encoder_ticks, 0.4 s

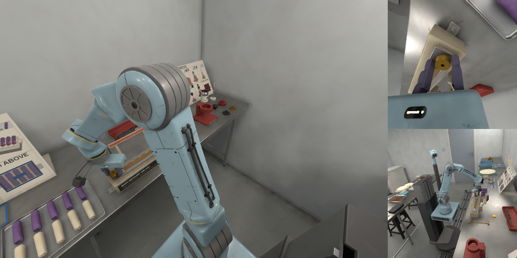R joints 8 15 27 115 -25 60 53, 457 108 82, 0 0 -100, 70 71 0, 35. Torso joints 400. Base. Camera -1 121 550, 53 -58 -62, -74 -68 0
2136,2221,2360,3357,1762,2735,2648,35,400,0,0,2048

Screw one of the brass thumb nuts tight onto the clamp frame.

2208,2216,2457,3382,1741,2728,2132,35,400,0,0,2048
